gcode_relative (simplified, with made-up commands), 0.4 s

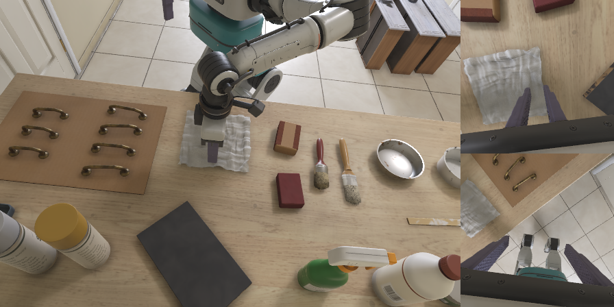R 366 70 250, 0 0 -100, 0 -100 0, 128. L 456 444 58, 0 0 -100, 71 71 -1, 29. Camera 728 748 666, -41 -37 -83, -75 65 8

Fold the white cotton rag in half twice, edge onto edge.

T2 G91 G1 X6.3 Y7.0 Z-37.2
